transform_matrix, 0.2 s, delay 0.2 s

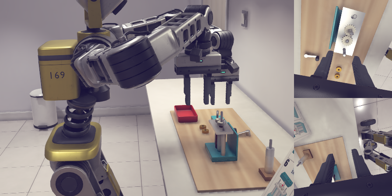R 317 -266 293, 0 0 -100, -100 0 0, 37. L 455 27 193, 0 1 -100, -100 1 0, 41. Base. Camera 140 -1178 581, 5 96 -29, 100 -6 -3
right matrix: -0.002 -1.000 0.002 0.317 -1.000 0.002 -0.004 -0.266 0.004 -0.002 -1.000 0.293; gripper: 0.037
left matrix: -0.005 -1.000 0.001 0.455 -1.000 0.005 0.006 0.027 -0.006 -0.001 -1.000 0.193; gripper: 0.041
base: 0.000 0.000 0.000

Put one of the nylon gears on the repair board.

left matrix: -0.005 -1.000 0.000 0.449 -1.000 0.005 0.000 0.004 0.000 0.000 -1.000 0.193
